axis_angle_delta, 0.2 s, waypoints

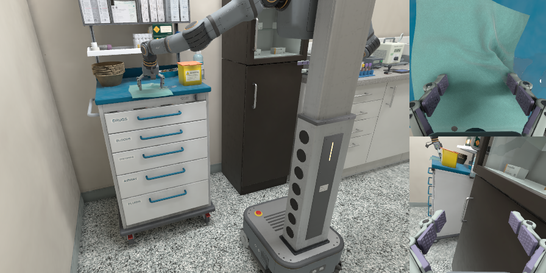R 477 -332 1024, 44 90 -7, 88 -41 26, 106. L 494 614 987, 41 -1 -91, -1 -100 0, 101. Camera -858 805 1297, 86 -31 -41, -35 -94 -3

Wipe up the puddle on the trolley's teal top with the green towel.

right position: 0.0 0.1 0.0
left position: 0.0 -0.6 -0.4; rotation: 0.23 0.92 -0.33 0.3; gripper: 10.0
